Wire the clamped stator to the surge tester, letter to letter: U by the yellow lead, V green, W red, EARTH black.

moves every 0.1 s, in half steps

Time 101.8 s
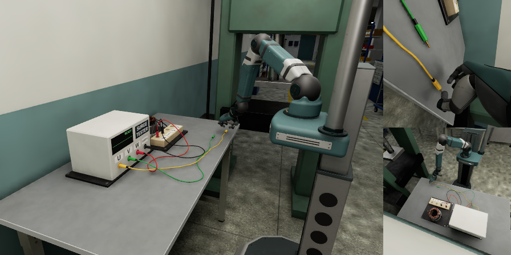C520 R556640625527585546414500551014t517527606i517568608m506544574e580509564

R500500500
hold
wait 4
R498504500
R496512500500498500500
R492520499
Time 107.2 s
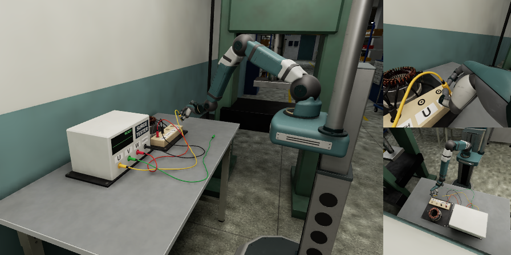C520 R480618603430571502484481597002t518534606i518557608m507545563e555511547

R438498482479508530500
R440504484479508528500
R446510483480506526500
R455520486484506522500
R465528489486504517500
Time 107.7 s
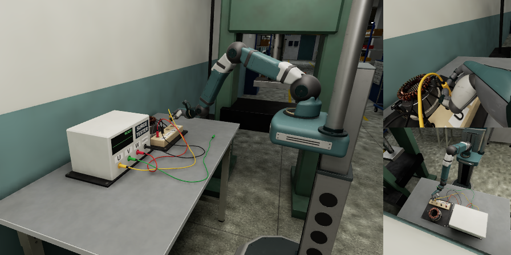C520 R463619598414550495493498600002t518534606i519557608m507545563e548520545

R477530494491502511500
R490528497497502506500
R498518500498500502500
R500508500
hold
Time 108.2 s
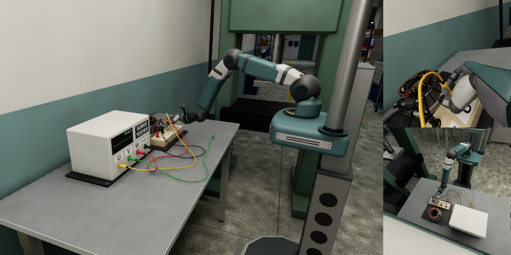C520 R460624597411545494494502600002t518534606i519557608m507545563e545527545

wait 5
R500502500
R502506500502500498500
R502508500
R502506500
R500506500500500500500
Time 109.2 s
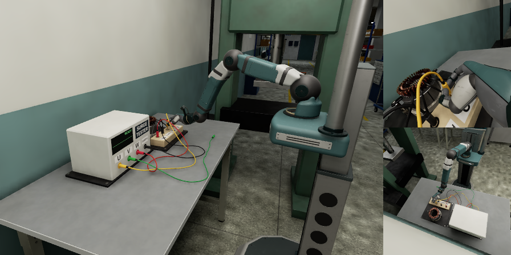C520 R460625597411546494494502600002t518534606i519557608m507545563e545527545

R500508500
R500508500
R500510500
R500512500
R500514500
